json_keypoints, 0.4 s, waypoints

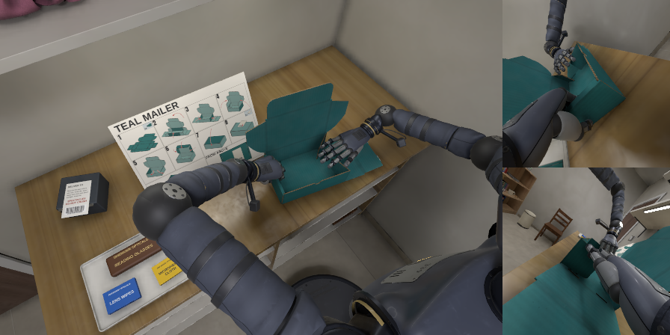R 507 -166 10, -7 51 -86, -17 84 51, 26, tips 56 104 74, 28 136 104, 4 153 102, -18 145 97, -40 122 85. L 527 86 31, 20 -12 -97, 4 99 -12, 3, tips 15 -46 122, 21 -64 124, 4 -65 124, -13 -65 121, -27 -66 109. Base. Camera 145 311 870, 47 -19 -86, -39 -92 -1
{"right": {"points": [516.2, -227.5, 112.9, 511.1, -185.6, -1.7, 503.4, -147.0, 21.9], "thumb": [55.6, 103.9, 74.5], "index": [27.8, 136.3, 104.0], "middle": [4.1, 153.4, 102.1], "ring": [-17.7, 144.6, 97.3], "little": [-40.2, 121.8, 85.0]}, "left": {"points": [502.7, 100.9, 147.1, 527.8, 97.8, 29.2, 526.8, 74.7, 31.9], "thumb": [15.2, -46.0, 122.2], "index": [21.0, -63.7, 124.2], "middle": [3.8, -64.9, 124.2], "ring": [-12.8, -65.5, 121.1], "little": [-27.3, -66.5, 109.0]}, "base": [0.0, 0.0, 0.000]}

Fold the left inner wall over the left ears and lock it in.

{"right": {"points": [491.2, -248.2, 122.6, 489.6, -206.4, 7.6, 487.6, -164.8, 33.1], "thumb": [55.6, 104.5, 74.4], "index": [26.8, 143.1, 97.3], "middle": [4.1, 153.5, 101.9], "ring": [-17.8, 144.6, 97.5], "little": [-40.2, 122.7, 85.1]}, "left": {"points": [502.3, 100.6, 146.9, 527.3, 95.9, 29.2, 526.7, 75.7, 31.6], "thumb": [20.3, -76.2, 104.2], "index": [20.3, -47.1, 117.9], "middle": [4.1, -57.2, 120.9], "ring": [-12.5, -59.8, 119.3], "little": [-27.3, -62.6, 108.5]}}
